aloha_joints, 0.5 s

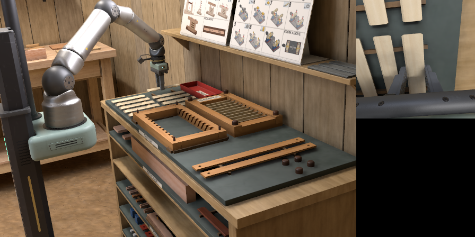R joints -35 51 -3 75 2 55 32, 572 342 59, 0 -1 -100, 0 100 -1, 33. Torso joints 480. Base. Camera -214 -1687 640, 37 87 -33, 91 -42 -8
[-0.603, 0.886, -0.050, 1.305, 0.038, 0.954, 0.552, 0.30, 0.480, 0.000, 0.000, 0.000]

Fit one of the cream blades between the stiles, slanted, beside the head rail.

[-0.604, 0.707, -0.133, 1.495, -0.069, 1.022, 0.540, 0.00, 0.480, 0.000, 0.000, 0.000]
